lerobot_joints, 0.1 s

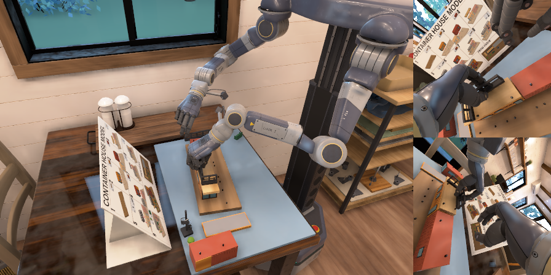R joints 73 50 -100 105 47 -33 -16, 521 -159 176, 43 5 -90, 63 70 34, 25, tips 15 27 124, 24 67 125, 6 66 125, -10 40 66, -21 39 60. L joints 10 39 -56 80 17 -67 25, 548 -19 125, 0 -1 -100, -92 39 0, 8, tips 14 -34 124, 24 -56 126, 6 -56 125, -10 -43 56, -22 -42 51. Torso joints 638. Base. Camera 919 585 787, -44 -66 -61, -84 55 1
{"right_j1.pos": 73.4, "right_j2.pos": 50.3, "right_j3.pos": -99.7, "right_j4.pos": 104.6, "right_j5.pos": 46.8, "right_j6.pos": -32.9, "right_j7.pos": -15.8, "right_grip.pos": 26, "right_thumb_x.pos": 15.0, "right_thumb_y.pos": 26.8, "right_thumb_z.pos": 124.0, "right_index_x.pos": 23.8, "right_index_y.pos": 66.6, "right_index_z.pos": 125.2, "right_middle_x.pos": 6.4, "right_middle_y.pos": 66.3, "right_middle_z.pos": 125.1, "right_ring_x.pos": -10.0, "right_ring_y.pos": 40.3, "right_ring_z.pos": 65.9, "right_little_x.pos": -21.1, "right_little_y.pos": 39.4, "right_little_z.pos": 59.8, "left_j1.pos": 10.2, "left_j2.pos": 38.8, "left_j3.pos": -56.0, "left_j4.pos": 79.7, "left_j5.pos": 17.3, "left_j6.pos": -67.5, "left_j7.pos": 24.7, "left_grip.pos": 8, "left_thumb_x.pos": 14.0, "left_thumb_y.pos": -33.7, "left_thumb_z.pos": 124.2, "left_index_x.pos": 24.0, "left_index_y.pos": -56.3, "left_index_z.pos": 125.5, "left_middle_x.pos": 5.9, "left_middle_y.pos": -56.3, "left_middle_z.pos": 125.4, "left_ring_x.pos": -10.2, "left_ring_y.pos": -43.0, "left_ring_z.pos": 55.9, "left_little_x.pos": -21.9, "left_little_y.pos": -41.6, "left_little_z.pos": 50.9, "t1.pos": 637.6, "forward.pos": 0.0, "left.pos": 0.0, "turn_left.pos": 0.0}

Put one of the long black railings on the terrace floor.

{"right_j1.pos": 73.4, "right_j2.pos": 50.2, "right_j3.pos": -99.8, "right_j4.pos": 104.6, "right_j5.pos": 46.8, "right_j6.pos": -32.9, "right_j7.pos": -15.8, "right_grip.pos": 26, "right_thumb_x.pos": 14.8, "right_thumb_y.pos": 27.0, "right_thumb_z.pos": 124.0, "right_index_x.pos": 23.7, "right_index_y.pos": 66.0, "right_index_z.pos": 125.2, "right_middle_x.pos": 6.3, "right_middle_y.pos": 66.2, "right_middle_z.pos": 125.1, "right_ring_x.pos": -10.1, "right_ring_y.pos": 40.3, "right_ring_z.pos": 65.7, "right_little_x.pos": -21.3, "right_little_y.pos": 39.5, "right_little_z.pos": 59.4, "left_j1.pos": 9.7, "left_j2.pos": 38.9, "left_j3.pos": -56.3, "left_j4.pos": 79.7, "left_j5.pos": 16.2, "left_j6.pos": -67.8, "left_j7.pos": 25.2, "left_grip.pos": 0, "left_thumb_x.pos": 14.7, "left_thumb_y.pos": -44.9, "left_thumb_z.pos": 121.0, "left_index_x.pos": 22.6, "left_index_y.pos": -52.6, "left_index_z.pos": 123.6, "left_middle_x.pos": 5.6, "left_middle_y.pos": -50.4, "left_middle_z.pos": 122.8, "left_ring_x.pos": -10.6, "left_ring_y.pos": -42.4, "left_ring_z.pos": 55.6, "left_little_x.pos": -21.5, "left_little_y.pos": -41.6, "left_little_z.pos": 50.8, "t1.pos": 637.6, "forward.pos": 0.0, "left.pos": 0.0, "turn_left.pos": 0.0}
